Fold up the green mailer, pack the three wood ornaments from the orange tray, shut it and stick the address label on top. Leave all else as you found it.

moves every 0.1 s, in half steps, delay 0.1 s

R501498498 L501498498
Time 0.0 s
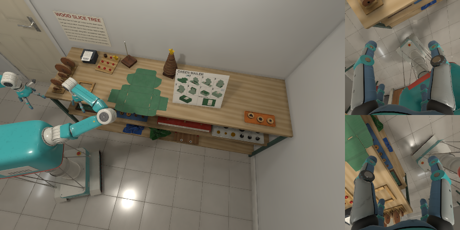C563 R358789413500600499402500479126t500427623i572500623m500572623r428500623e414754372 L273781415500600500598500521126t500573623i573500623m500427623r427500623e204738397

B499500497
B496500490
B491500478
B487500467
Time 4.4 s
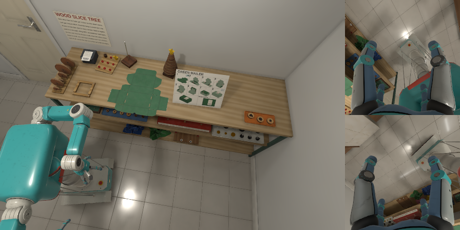C563 R376789209500600500501500600126t500427623i572500623m500572623r428500623e326755164 L397781291500600501499501400126t500573623i573500623m500427623r427500623e391738364

B530451450
B527449455
B524447460
B522446467
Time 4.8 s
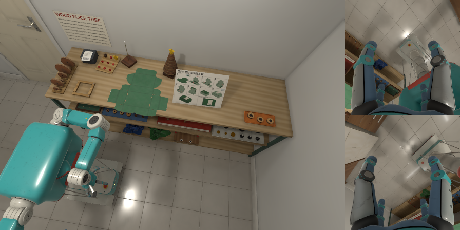C563 R371789200500600500518500598126t500427623i572500623m500572623r428500623e312755164 L406781277500600501482501402126t500573623i573500623m500427623r427500623e415738347

R500498500 B519444474
B516443480
B513441488
B511440496
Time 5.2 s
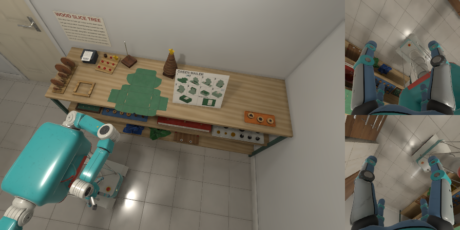C563 R365789194499600500531500595126t500427623i572500623m500572623r428500623e302755166 L410781266500600501469501405126t500573623i573500623m500427623r427500623e428738335

B510439504
R497496501 B508438511
B507438518
B506438514
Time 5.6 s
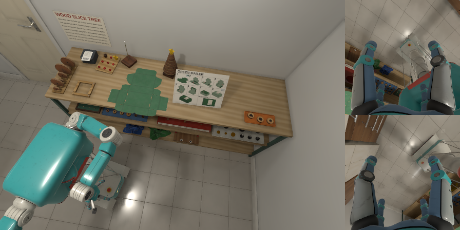C563 R368789194499600500530500595126t500427623i572500623m500572623r428500623e305755165 L412781266500600500470500405126t500573623i573500623m500427623r427500623e429738335

B508439508
R498498499 B512439517
L499498502 B515439536
R504498502 B517439551
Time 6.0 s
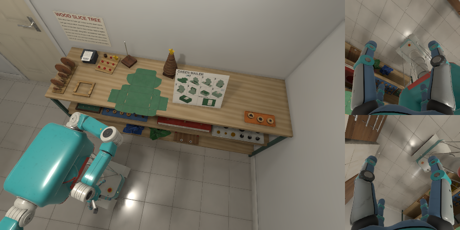C563 R370789193500600500531500595126t500427623i572500623m500572623r428500623e307755164 L414781264500600500469501405126t500573623i573500623m500427623r427500623e432738333

B519440562
R499498502 L499498502 B520442568
B522443574
B524445580
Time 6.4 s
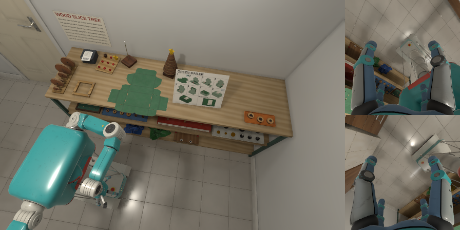C563 R391789195500600500518500598126t500427623i572500623m500572623r428500623e328754160 L425781273500600500482501402126t500573623i573500623m500427623r427500623e434738342

B526447585
R502498501 B528449589
B530451594
L501498503 B531453598
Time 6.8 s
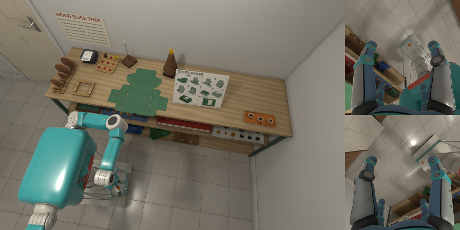C563 R416789202500600500503500600126t500427623i572500623m500572623r428500623e363754157 L437781284500600501498501400126t500573623i573500623m500427623r427500623e436738355

B530455602
B530458605
B530462607
B530465609
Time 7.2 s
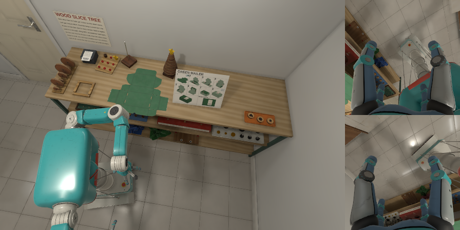C563 R453789221499600500478500597126t500427623i572500623m500572623r428500623e407753163 L454781305500600501522500403126t500573623i573500623m500427623r427500623e435738372

R501498503 L501498503500498500500 B528468612
R499496502500498500500 B529472612
B530476612
B531479615
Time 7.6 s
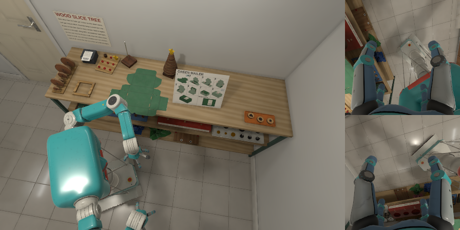C563 R480789243499600500457500590126t500427623i572500623m500572623r428500623e452753179 L463781326500600501543501410126t500573623i573500623m500427623r427500623e429738389

B531482616
R498498499 B533486614
B533490613
B533493613
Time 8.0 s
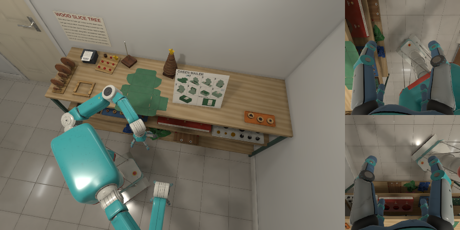C563 R505789277499600499435500576126t500427623i572500623m500572623r428500623e494753208 L467781352500600501565500424126t500573623i573500623m500427623r427500623e419738405

R498498499 B534496611
B534500607
B533502603
B532505594
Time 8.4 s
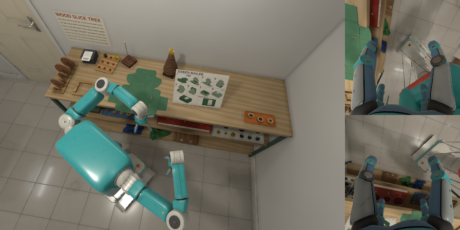C563 R521789317500600499417500556126t500427623i572500623m500572623r428500623e529753248 L464781380500600501583501444126t500573623i573500623m500427623r427500623e404738417

B532508580
R497498501 B531510567
B529512553
R499498497500502500500 L500498500500502500500 B527514539
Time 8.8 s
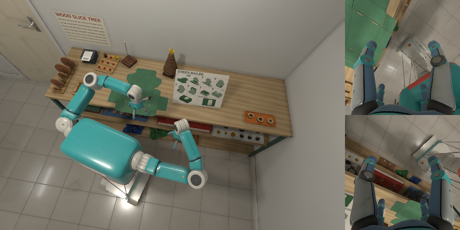C563 R525789359500600499406500533126t500427623i572500623m500572623r428500623e551753294 L455781405500600500594500467126t500573623i573500623m500427623r427500623e386738425

L500498496 B524516531
B521517527
B518518523
B515520518
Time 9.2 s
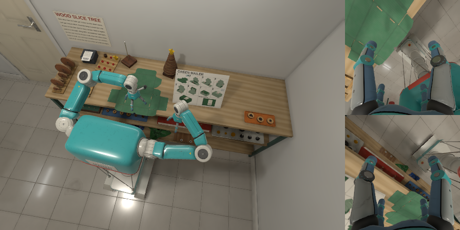C563 R524789385500600499402500520126t500427623i572500623m500572623r428500623e559753325 L447781420500600500598500481126t500573623i573500623m500427623r427500623e377738431

B512521512
B510522505
R500496496 B507523500
L500496496 B505524495
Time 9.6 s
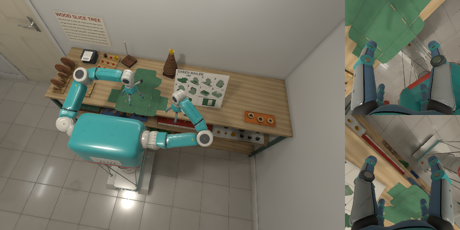C563 R522789399500600499401500512126t500427623i572500623m500572623r428500623e562753341 L443781429500600500599500488126t500573623i573500623m500427623r427500623e372738433

B503524495
hold
hold
hold
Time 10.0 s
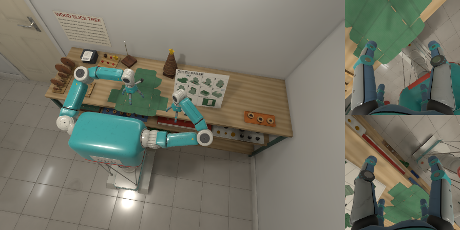C563 R523789398500600499401500513126t500427623i572500623m500572623r428500623e562754340 L444781428500600500599500487126t500573623i573500623m500427623r427500623e373738434

hold
hold
hold
hold
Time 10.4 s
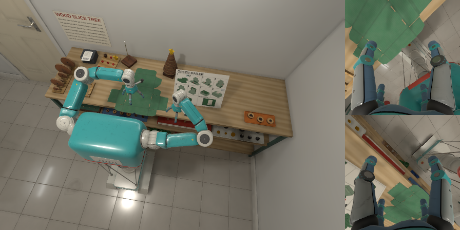C563 R523789398500600499401500513126t500427623i572500623m500572623r428500623e562754340 L444781428500600500599501487126t500573623i573500623m500427623r427500623e373738434

L499496497 B500500500
R498488499e500492500 L498488499e500492500
R499472497e500476500 L499472497e501478498
R499456497e499460497 L499456497e502466496
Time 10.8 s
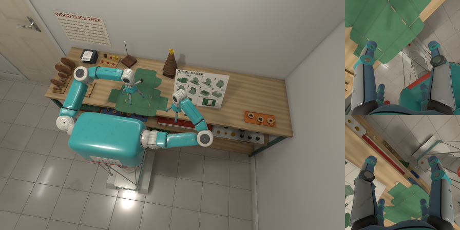C563 R522786398500600499401500513126t500427623i572500623m500572623r428500623e562751340 L444778428500600500599500487126t500573623i573500623m500427623r427500623e373736434

R501446498e496450495 L501446498e503460495
R501452498e496452495 L501454498e502464496
R498460499e498456495 L501460498e499464497
R498462499e498456495 L500462500e498464499
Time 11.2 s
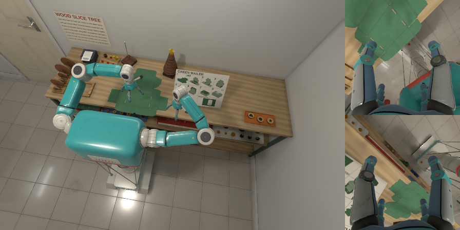C563 R522775398500600499401500513126t500427623i572500623m500572623r428500623e561740339 L444767428500600500599501487126t500573623i573500623m500427623r427500623e373728433

R501460498e498452495 L498458499e498464499
R501462498e498454495 L498462499e500464500
R500472500e501464498 L500474500e499472502
Re502486501
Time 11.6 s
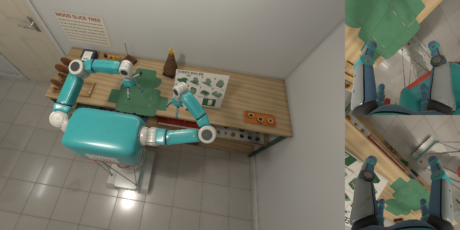C563 R523768398500600499401500513126t500427623i572500623m500572623r428500623e561731338 L444761428499600500599501487126t500573623i573500623m500427623r427500623e373720433

hold
hold
hold
hold
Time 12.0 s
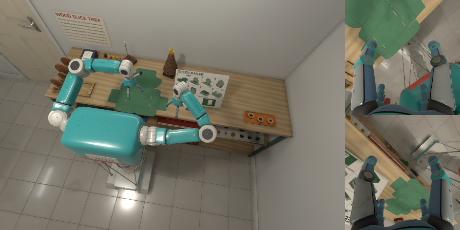C563 R523769398500600499401500513126t500427623i572500623m500572623r428500623e561731339 L444761428499600500599501487126t500573623i573500623m500427623r427500623e373720433

Rt500491495i499500499m500510495r501500499
Rt500479487i493500502m500514493r512500504
Rt500478484i492500502m500513492r517500504
Rt500484487i491500502m500508495r517500504
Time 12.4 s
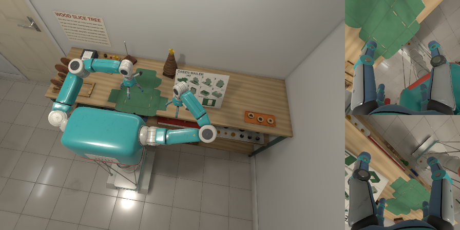C563 R523769398500600499401500513126t500409612i567500624m500584618r437500626e561731339 L444761428499600500599501487126t500573623i573500623m500427623r427500623e373720433

Ri493500501r517500503
Ri494500500r517500501
Ri494500500r517500500
Ri494500500r517500499
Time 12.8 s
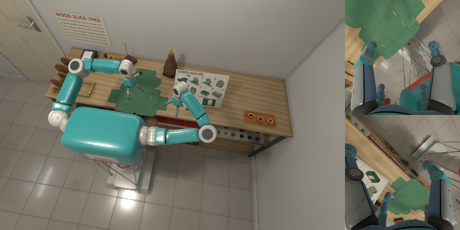C563 R523769398500600499401500513126t500402606i559500625m500588615r457500628e561731339 L444761428499600500599501487126t500573623i573500623m500427623r427500623e373720433

Ri494500500r517500498
Ri494500500r516500497
Ri495500499r516500496
Ri496500499r516500495
